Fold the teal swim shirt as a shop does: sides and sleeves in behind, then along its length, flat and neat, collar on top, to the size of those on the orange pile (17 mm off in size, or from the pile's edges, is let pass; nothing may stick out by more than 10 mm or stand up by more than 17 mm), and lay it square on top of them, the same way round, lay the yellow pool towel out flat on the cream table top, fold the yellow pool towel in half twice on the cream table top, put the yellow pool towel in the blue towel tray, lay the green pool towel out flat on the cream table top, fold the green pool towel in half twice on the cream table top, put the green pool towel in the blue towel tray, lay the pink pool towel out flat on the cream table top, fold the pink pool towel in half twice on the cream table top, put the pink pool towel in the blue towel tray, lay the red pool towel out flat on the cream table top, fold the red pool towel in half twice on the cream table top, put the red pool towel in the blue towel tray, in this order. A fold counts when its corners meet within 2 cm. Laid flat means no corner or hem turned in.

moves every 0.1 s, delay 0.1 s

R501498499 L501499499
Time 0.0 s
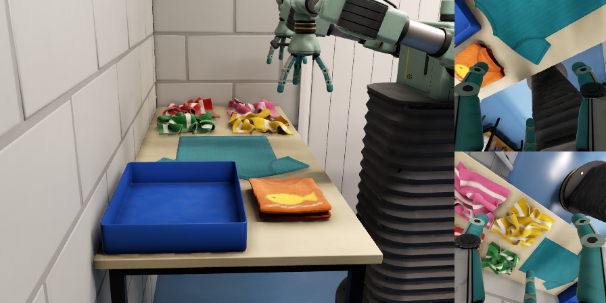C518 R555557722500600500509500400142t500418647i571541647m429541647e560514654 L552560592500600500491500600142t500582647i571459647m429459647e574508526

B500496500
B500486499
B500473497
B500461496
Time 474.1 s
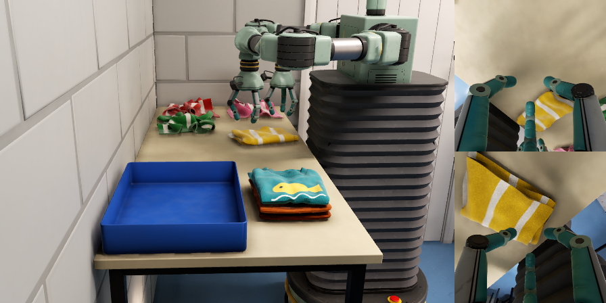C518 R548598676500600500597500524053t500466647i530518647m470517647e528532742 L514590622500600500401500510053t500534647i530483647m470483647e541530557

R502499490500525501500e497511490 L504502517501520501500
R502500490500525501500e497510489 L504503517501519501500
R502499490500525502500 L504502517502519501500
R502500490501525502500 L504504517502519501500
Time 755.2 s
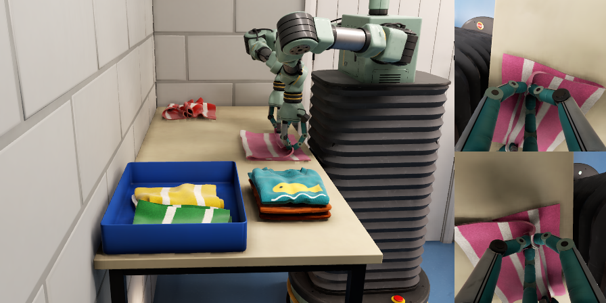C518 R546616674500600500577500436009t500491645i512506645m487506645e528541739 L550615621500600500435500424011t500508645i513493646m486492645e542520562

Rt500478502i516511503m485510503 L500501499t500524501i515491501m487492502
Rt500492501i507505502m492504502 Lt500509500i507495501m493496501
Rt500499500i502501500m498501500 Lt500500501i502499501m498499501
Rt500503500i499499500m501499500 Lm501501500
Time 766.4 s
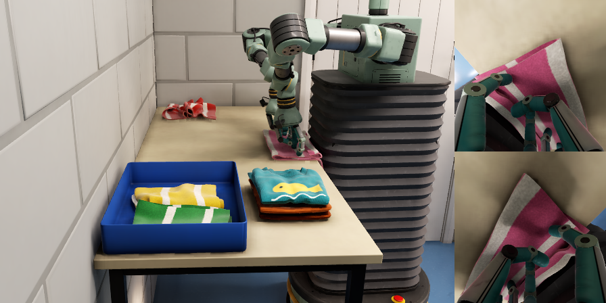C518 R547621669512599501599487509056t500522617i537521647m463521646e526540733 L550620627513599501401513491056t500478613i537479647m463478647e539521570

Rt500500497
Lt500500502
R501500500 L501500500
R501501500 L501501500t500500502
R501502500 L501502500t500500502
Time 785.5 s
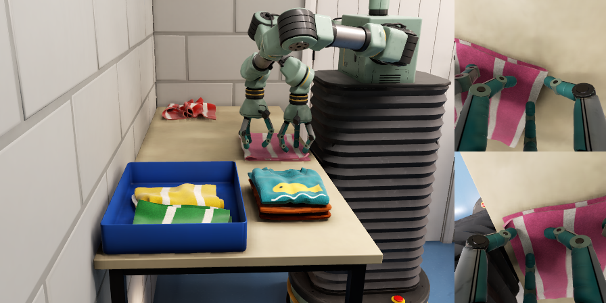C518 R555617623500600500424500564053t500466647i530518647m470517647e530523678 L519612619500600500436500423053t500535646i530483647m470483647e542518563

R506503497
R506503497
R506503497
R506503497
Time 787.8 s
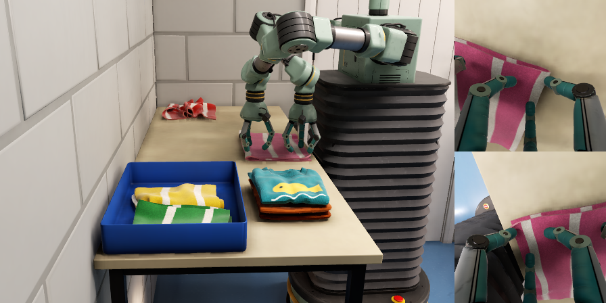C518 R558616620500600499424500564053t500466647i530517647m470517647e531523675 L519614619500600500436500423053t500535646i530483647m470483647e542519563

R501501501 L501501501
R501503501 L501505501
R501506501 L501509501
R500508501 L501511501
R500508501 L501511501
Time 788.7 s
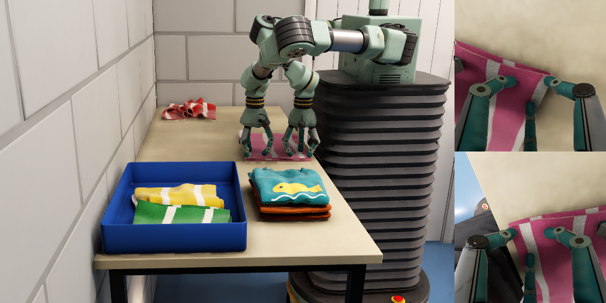C518 R558619620500600499423500564053t500466647i530517647m470517646e531526675 L519619619500600500436500423053t500535646i530483647m470483647e541522564

hold
Rm500501500
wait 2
R501501501 L501501501
R501503501 L501503501
R501504501 L501505501
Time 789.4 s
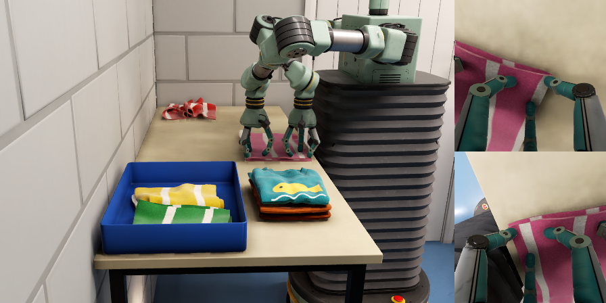C518 R558620620500600499424500564053t500466647i530517647m470517646e531526675 L519620619500600500436500423053t500535646i530483647m470483647e541522564

R501504501 L501505501
R501503501501500500500 Lm500499500
R501502501m500500501 L501502500
Lt500500501
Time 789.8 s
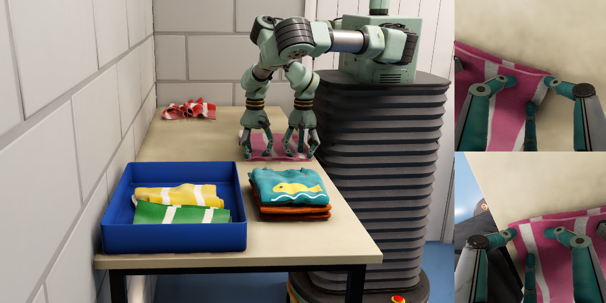C518 R558620620500600500424500564053t500466647i530517647m470517646e531526674 L519620619500600500436500423053t500535646i530483647m471484646e541523565

R500501501500500500500t500499500i499500500 Lm499499501
Lm499499501
hold
Li499499500
Lm499498501
Rt500504500i497498500m504498500 Lt500495500i496502500m503501501
R500502502t500505500i496498500m505498500 L502502501t500494500m504502500
R498502502 L503501502t500494500
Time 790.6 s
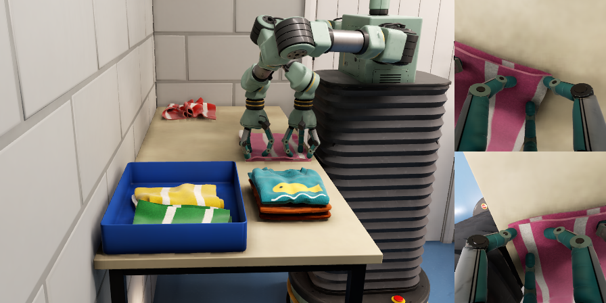C518 R558620620499600500424499564051t500467647i530517646m471517647e531526674 L519620619500600500436500423051t500532647i530483647m471483647e541523564

R497502503t500505500i496498500m505497500 L504501502t500494500i495502500m505503500
R497501503t500505500i496498500m505498500 L505501503t500494500i495502500
R496501503t500505500i496498500m505498500 L505502503t500494500i495502500m504502500
R496502503t500505500i500501500m505498500 L505502503t500494500i495502500m505502500
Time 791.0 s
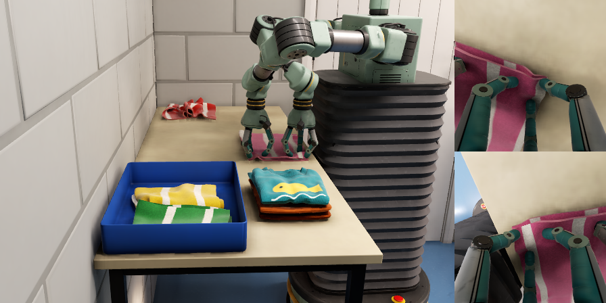C518 R557620620499600500424499564042t500473647i527515646m475514647e531526675 L520620620500600500436500423041t500525647i527485647m475486647e541523565

R496502503t500505500m505498500 L505501503t500494500i495502500m505502500
R496502503t500505500m505498500 L506501503t500494500i495502500
R496501503t500505500m505498500 L506502503t500494499i495502500m505502500
R495501503t500505500m505499500 L505502503t500493499i495502500m505502500
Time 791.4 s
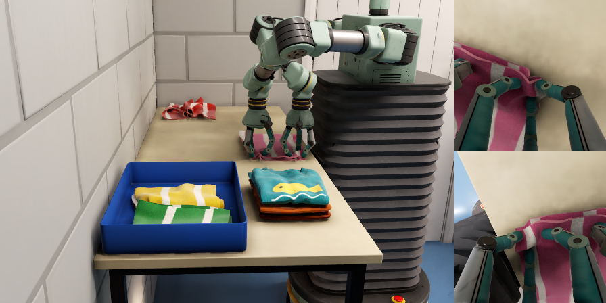C518 R556620621500600500423500564035t500478647i527514646m478511647e531526676 L521620620500600500436500423031t500520647i523488647m478489647e541523565

R495502503t500505500m505499500 L505502503t500493499i495502500m505502500
R495502503t500506500m505499500 L505501503i495502500m505502500
Rt500506500m505499500 Lt500499500i495502500m505502500
R498501502t500506500m505498500 L504502502i495502500m505502500
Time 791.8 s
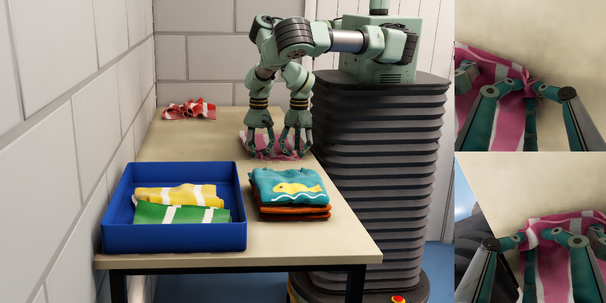C518 R555620621500600500423500564030t500483647i527514646m482509647e530526676 L522620621500600500436500423022t500515647i519490647m482491647e541523565

Rt500507499m505498500 Lt500500499i494502499m506502499
Rt500503499m506498500 Li494503499m506502499
Rt500501499m506497500 Li493503499m506502499
Rm506497499 L502501500i497500499m502500499
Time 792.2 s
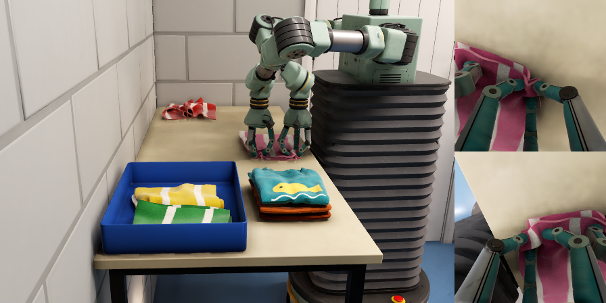C518 R554620622500600500424500564025t500487647i527515646m485509647e530526677 L523620621500600500436500423020t500517647i518492648m485493647e540523565

Rt500509496i492496498m509495495 Lt500485493i482509490m518508490
Rt500521488i476487489m524486483 Lt500473484i468517476m532516476
Rt500531479i463479477m534481469 Lt500466476i460522463m539520464
Rt500531477i466480475m535479466 L501501501t500469478i462520466m535519468
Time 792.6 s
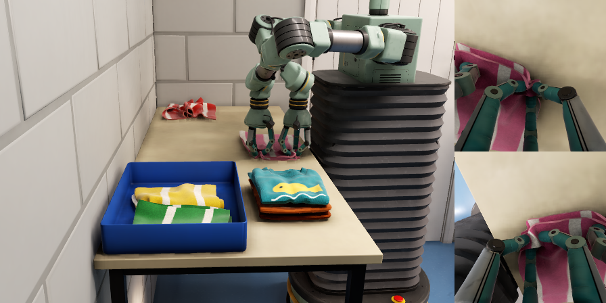C518 R554621622500600500424500564010t500491645i516510642m491507645e530526677 L523620621500600500436500423009t500512645i514494645m490495644e540523565

Ri475485480 Lt500471479i463519467m534518469
Rt500529479i476485481 Lt500472480
L501500502
R501497503499500500500 L501498503499500500500
R500494505498500499500 L501495505498500500500
R500490508496500499500 L501491508497500500500
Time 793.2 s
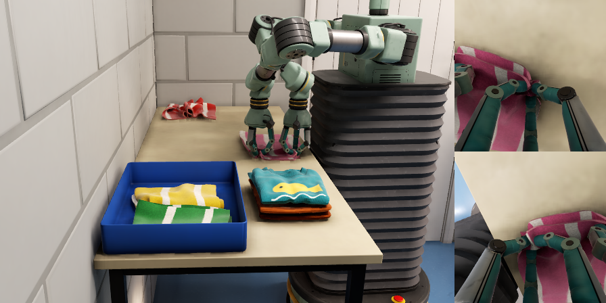C518 R554620622500600500424500564005t500493644i512508641m492507644e530526677 L523620621500600500436500423008t500511644i513495645m490496643e540523565

R500487510495500499500 L501488510496500500500
R500485512494500499500 L500485512495500500500
R500484513494500500500 L500484513494500500500
R500483514494500499500 L500483514493500499500
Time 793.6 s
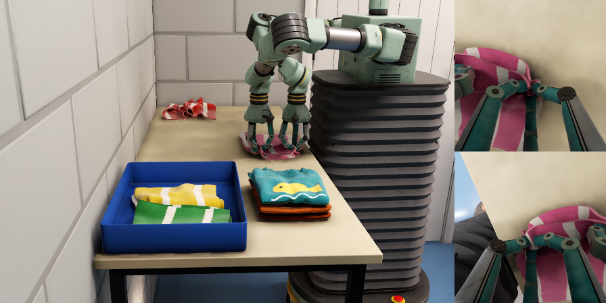C518 R554617625501600495424504564005t500493644i512508641m492507644e528524682 L523617624500600495436496423008t500511645i513496645m490496643e539521569

R500482515493500499500 L500483515492500499500
R499482516492500499500 L500483517492501499500
R499483518492500499500 L500483518491501500500
R500484519491500499500t500529478 L501483519491500500500
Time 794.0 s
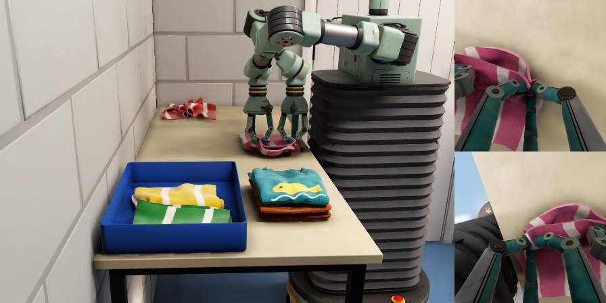C518 R553612629502599487424510564005t500493644i512508641m492507644e526521691 L522612628501599487435491424008t500511645i513496645m490496643e537516578

R500485520491500498500 L501484520491500500500
R500486520490500498500 L500485521490500500500
R499487521490500498500 L500487521490500500500
R500488522490500499500 L500488522489500500500
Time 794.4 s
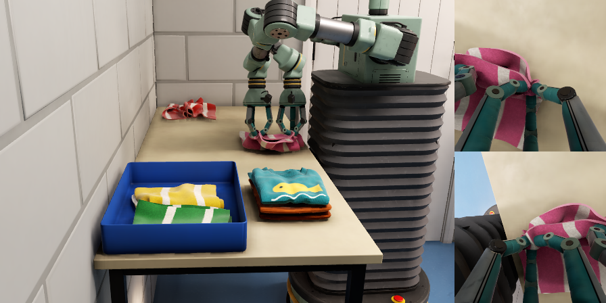C518 R553607635503597477424517563005t500494644i512508641m492507644e524520703 L522607634501597477435483426007t500511645i513496645m490496643e535512589

R500489523490500499500 L501489522489500500500m533517471
R500490523489500499500 L501490523489500500500
R500492523489500498500 L501492523490500499500
R500495524489500498500 L500495524490500499500
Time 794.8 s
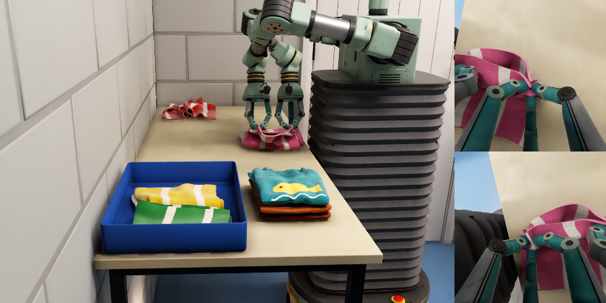C518 R552604641504594466424525560005t500494645i512508641m492507644e524521718 L522604641501594466435475428007t500511645i512496645m490496643e534509603

R500498525490500499500 L500498524490500500500
R500502526490500499500 L501501525490500500500
R500504526491500499500 L501503525490500500500e503518542
R500506525491500499500 L501505525491500500500e502525537
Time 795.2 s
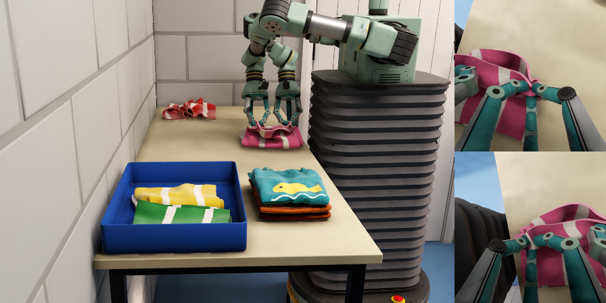C518 R552603649506589455425533557005t500493645i512508641m492507644e526525735 L522604649502590456435467431007t500511645i512497644m490497642e535510617

R500507524492500499500 L501507524491500500500e503527533
R500507522492500499500 L500507522492500500500e504527532
R500507521493500499500 L500507520492500500500e505527531
R501507519493500499500 L500508519493500500500e506527530
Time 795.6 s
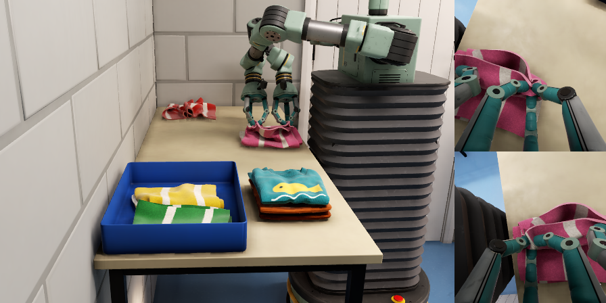C518 R552606657507585447425539553005t500493645i512508641m492507644e531531749 L522606656502585447435461435007t500511645i512497644m491497642e536517628

R501507517494500500500 L501507517494501500500i465516468e506525527
R501508515494500500500 L501507515495501500500e506524523
R501507513495500500500 L501507513495501500500e505528516
R500506511496500499500 L500506511
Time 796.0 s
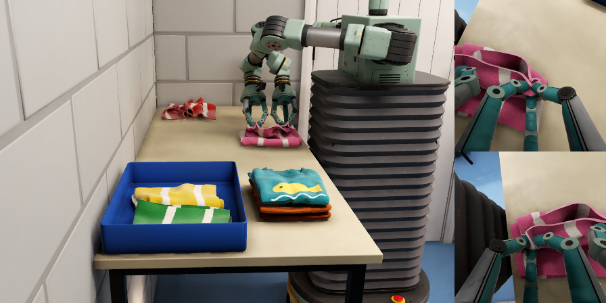C518 R551608662507581441425543550005t500493645i511508641m492507644e537535760 L521608662502581441435457438006t500511645i512497644m491497642e538525636

R501505509497500499500i476485481 L501505509497500500500
R501503506e506501509 L501503505e502525504
Re503499505 Le500520499
hold
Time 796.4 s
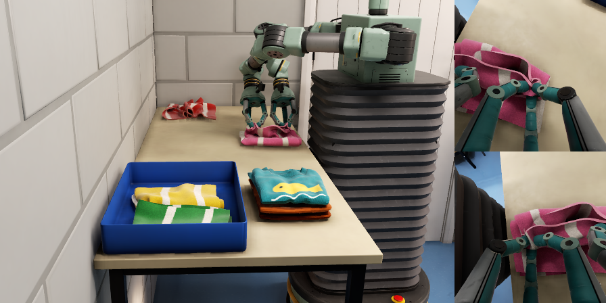C518 R551610665508579439426546549005t500493645i511507641m492507644e540536765 L521610665502579439434455439006t500511645i512497644m491497642e539532640

R501500499
hold
hold
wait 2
R502499498
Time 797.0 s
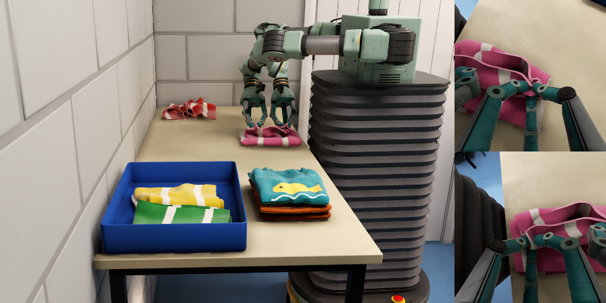C518 R551610666508579439426546549005t500493645i511507641m492507644e540536765 L521610665502579439435455439006t500511645i512497644m491497642e539535639

R502499497 L501499498
R502499497
hold
hold
hold
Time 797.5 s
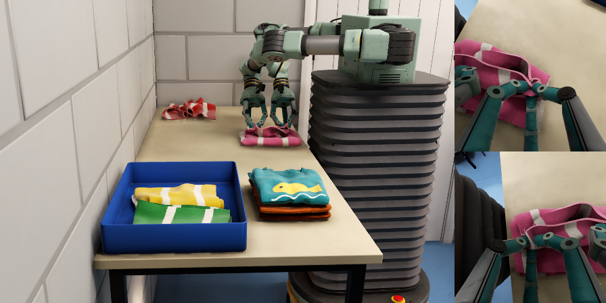C518 R551610665508579439426546549005t500493645i511507641m492507644e540536765 L521610664502579439435455439006t500511645i512497644m491497642e539535639

R502498496501500501500 L502497496
R502496493 L502495493501499500500
R502494490503500501500 L502494488503499500500
R502493487504500501500 L501493484504499500500
R503492485505500501500 L501492481505500501500
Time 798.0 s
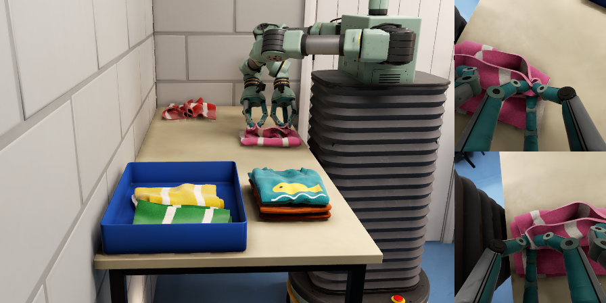C518 R551610664507579440425545550005t500493645i511507641m492507644e539536763 L521610663502580439435455439006t500511645i512497644m491497642e538534636

R503492483506500501500 L502491480505500501500
R504493482506500501500 L502492478506499501500
R503494481506500502500 L502494477506499501500
R503496480507500501500 L502495475507499500500
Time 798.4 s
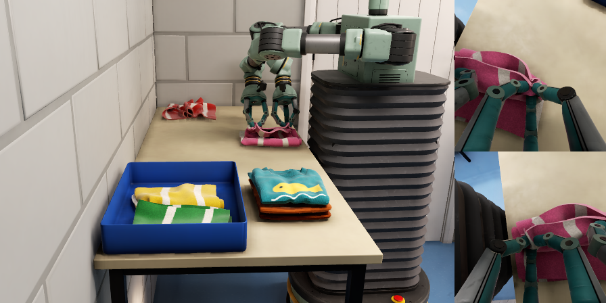C518 R552608659507583445425541552005t500493645i511508641m492507644e534534755 L522608657502583444435458436007t500511645i512497644m491497642e534532626

R502497480507499501500 L502496475507500500500
R503497480507499501500 L502497476507500500500
R503497481507500501500e488488462 L502497477507500500500
R503498483507500501500 L502498478507500500500
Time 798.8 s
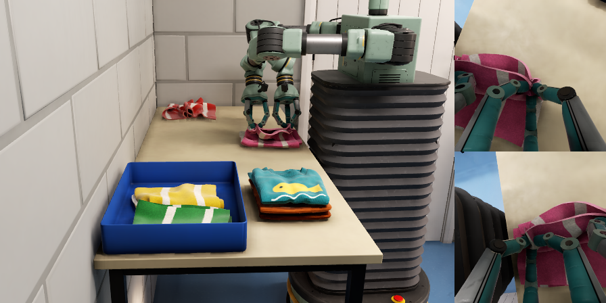C518 R552607653506587451424536554005t500493645i511508641m492507644e529532744 L522607650502587450436463433007t500511645i512497644m490496642e532531614

R503498484506500501500 L502498480506500500500
R503498486505500501500 L501497483505500500500
R502498489504500501500 L501498486504500501500
R502499493m534478468
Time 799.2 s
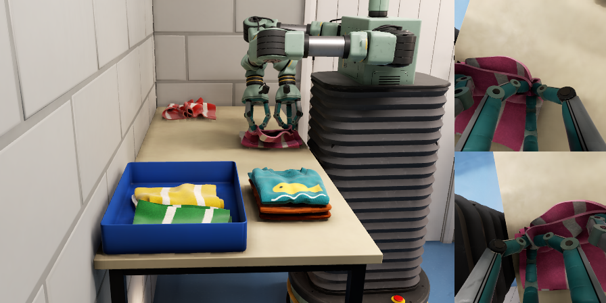C518 R553607648505590457424531557005t500494645i511508641m492507644e526528734 L522607644502590457436468430007t500511645i512497644m490496643e532532603

L501499495502500500500
R502499498501500500500
Ri476485480
hold
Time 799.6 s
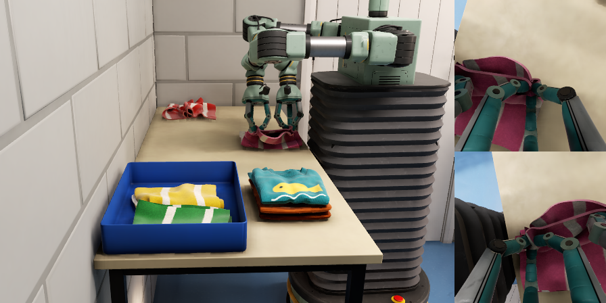C518 R553607647505591459424530558005t500493645i511508641m492507644e525528731 L522606642502591459436470430007t500511644i512497644m490496643e532532600

hold
R501498503499500500500 L501498503499500500500
R501498507497500500500 L501498507497500500500
R501498511496500500500 L500498512496501500500
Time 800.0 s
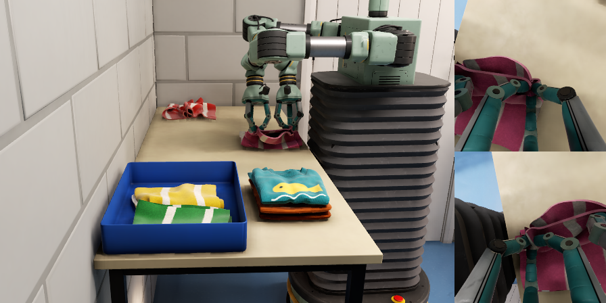C518 R552606647505591459424530558005t500493645i511508641m492507644e525527731 L522606642502591459436470430007t500511644i512497644m490496643e532532600

R501498514494500499500 L500498516494501501500
R500498516493500499500 L500498518493501501500
R500499517493500499500 L500498520493501501500
R500500518492500499500 L500499520492500500500
